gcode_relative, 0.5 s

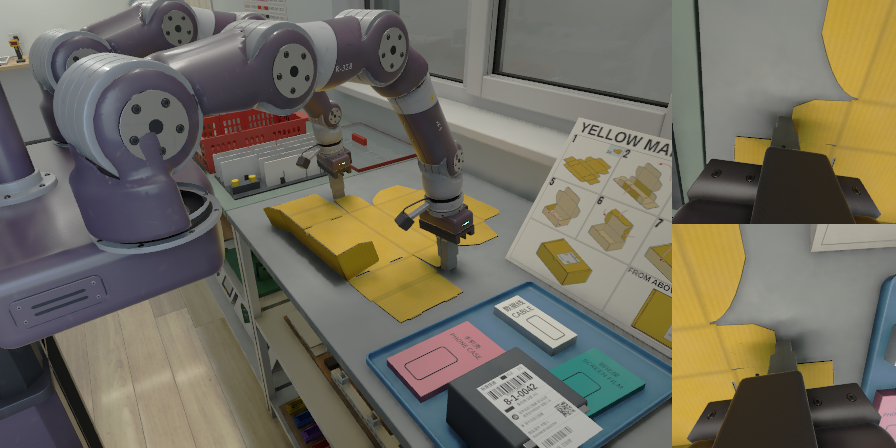R 580 -107 798, 12 -4 -99, 4 -100 4, 0. L 588 300 799, 13 4 -99, -8 -100 -5, 0. Base. Camera -6 -657 1323, 46 75 -48, 84 -55 -6

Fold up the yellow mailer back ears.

T1 G91 G1 X-1.6 Y5.5 Z19.4 A14.1 B1.7 C-5.9 S0.0
T2 G91 G1 X-2.0 Y-4.1 Z19.5 A-14.1 B2.0 C5.8 S0.0
